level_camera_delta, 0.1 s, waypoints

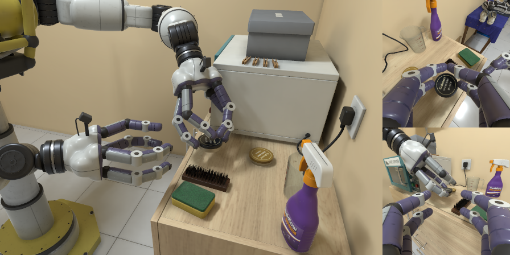R -88 410 596, 95 9 31, 32 0 -95, 85, tips 29 -55 235, 29 55 235, -29 55 234, -29 -55 235. L 65 399 636, 27 68 -68, -93 0 -36, 0, tips 29 12 232, 29 -9 232, -29 -48 234, -29 48 234. Camera 501, 0 51 86, 100 -1 0

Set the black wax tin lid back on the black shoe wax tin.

R540500510500500501499t500500500i500501500m500501500r500500500 L515450500501500500500t500487495i500519491m500527493r500474493
